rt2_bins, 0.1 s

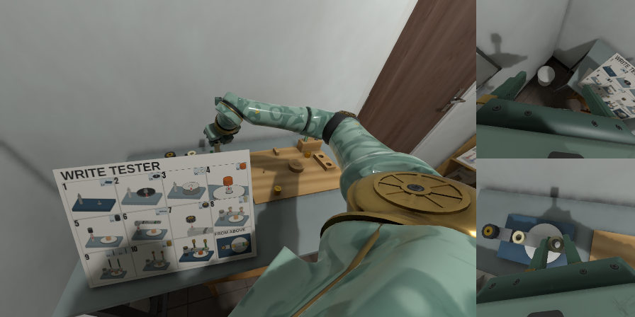R 549 -339 152, 57 -8 -82, -13 -99 1, 30. L 320 391 409, 68 -9 -73, -8 -100 5, 110. Base. Head -43 41. Camera 123 -57 499, 56 -52 -65, -68 -73 0

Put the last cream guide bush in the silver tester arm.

0 128 128 126 128 128 128 209 128 128 128 128 128 128 0 128 128 128 128 128
